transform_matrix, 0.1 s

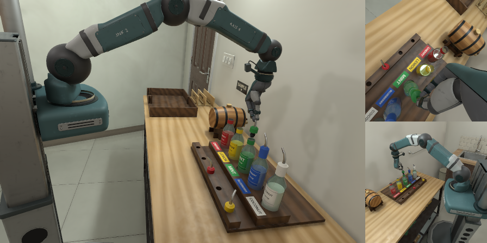R 624 -256 268, -25 -55 -80, 33 73 -60, 0, tips 15 38 124, 16 55 125, 6 45 63. Base. Camera -22 -701 540, 53 75 -39, 83 -55 8
matrix: -0.909 0.333 -0.251 0.624 0.417 0.726 -0.547 -0.256 0.000 -0.602 -0.799 0.268; gripper: 0.000; thumb: 0.015 0.038 0.124; index: 0.016 0.055 0.125; middle: 0.006 0.045 0.063
base: 0.000 0.000 0.000

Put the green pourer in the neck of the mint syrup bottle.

matrix: -0.907 0.336 -0.253 0.623 0.420 0.725 -0.546 -0.256 0.000 -0.602 -0.799 0.266; thumb: 0.017 0.048 0.121; index: 0.018 0.045 0.121; middle: 0.006 0.045 0.062
